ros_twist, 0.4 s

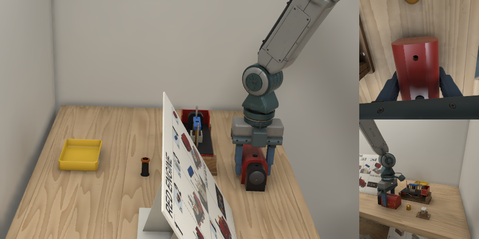R 366 -329 845, 0 0 -100, -95 32 0, 58. Camera 975 747 1499, -33 -85 -40, -94 34 5

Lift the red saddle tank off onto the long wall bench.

twist: {linear: {x: 0.000, y: 0.000, z: 0.000}, angular: {x: 0.00, y: 0.00, z: 0.00}}
gripper: {position: 0.076}
